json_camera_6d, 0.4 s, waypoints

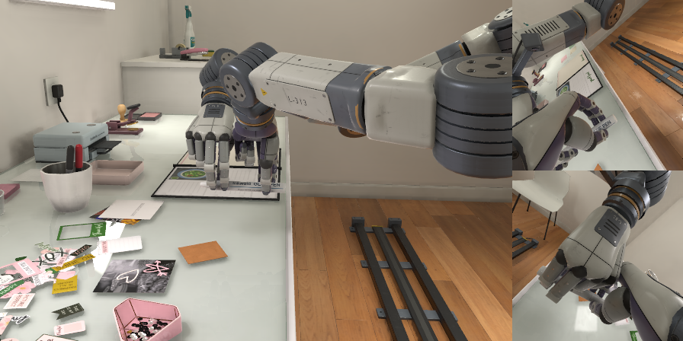R -62 19 811, -1 99 11, -10 11 -99, 10, tips 13 34 124, 24 59 125, 5 59 125, -10 43 56, -22 41 51. L 16 23 809, 0 96 29, -6 29 -96, 11, tips 18 -34 125, 25 -60 125, 8 -60 125, -10 -43 56, -22 -42 51. Camera 351, 1 -96 -29
{"right": {"position": [-0.062, 0.019, 0.811], "rotation": [0.995, 0.024, -0.095, -0.097, 0.112, -0.989], "gripper": 0.010, "thumb": [0.013, 0.034, 0.124], "index": [0.024, 0.059, 0.125], "middle": [0.005, 0.059, 0.125], "ring": [-0.010, 0.043, 0.056], "little": [-0.022, 0.041, 0.051]}, "left": {"position": [0.016, 0.023, 0.809], "rotation": [0.998, 0.021, -0.055, -0.059, 0.289, -0.956], "gripper": 0.011, "thumb": [0.018, -0.034, 0.125], "index": [0.025, -0.060, 0.125], "middle": [0.008, -0.060, 0.125], "ring": [-0.010, -0.043, 0.056], "little": [-0.022, -0.042, 0.051]}}

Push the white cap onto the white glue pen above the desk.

{"right": {"position": [-0.072, 0.020, 0.811], "rotation": [0.996, 0.015, -0.089, -0.090, 0.114, -0.989], "gripper": 0.000, "thumb": [0.020, 0.060, 0.113], "index": [0.021, 0.044, 0.119], "middle": [0.005, 0.046, 0.119], "ring": [-0.011, 0.042, 0.056], "little": [-0.022, 0.041, 0.051]}, "left": {"position": [0.011, 0.023, 0.808], "rotation": [0.998, 0.025, -0.049, -0.054, 0.289, -0.956], "gripper": 0.000, "thumb": [0.017, -0.062, 0.113], "index": [0.022, -0.045, 0.119], "middle": [0.006, -0.046, 0.118], "ring": [-0.010, -0.043, 0.056], "little": [-0.022, -0.042, 0.051]}}
